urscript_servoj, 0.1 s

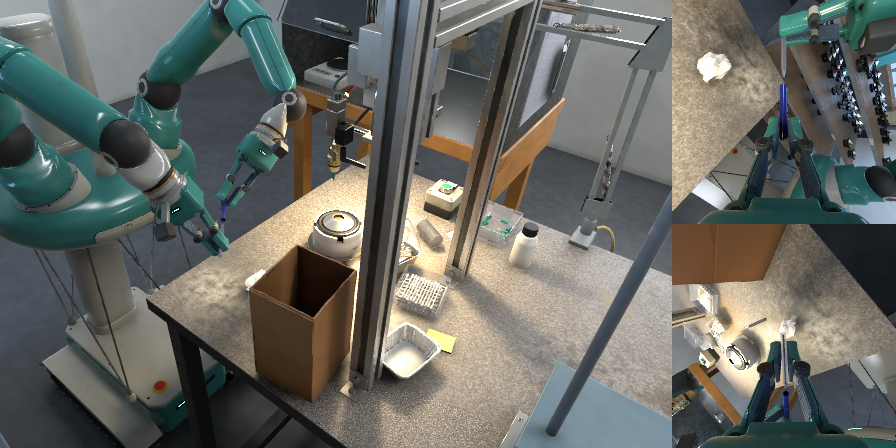R joints -7 33 87 0 39 49, 617 -110 140, 35 36 -87, -61 -61 -50, 7. L joints -4 36 96 45 54 123, 522 5 141, 1 -82 -57, -53 -49 69, 12. Torso joints 563. Camera 1186 -551 714, -46 65 -60, 80 60 4
servoj([-0.1231, 0.5804, 1.5117, -0.0071, 0.6881, 0.8465]) # right
rq_move(237) # right
servoj([-0.0705, 0.6226, 1.6823, 0.7873, 0.9433, 2.1475]) # left
rq_move(224) # left
set_torso([0.563])

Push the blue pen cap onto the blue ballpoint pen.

servoj([-0.1230, 0.5808, 1.5110, -0.0077, 0.6890, 0.8463]) # right
rq_move(255) # right
servoj([-0.0754, 0.6315, 1.6702, 0.7866, 0.9431, 2.1527]) # left
rq_move(255) # left
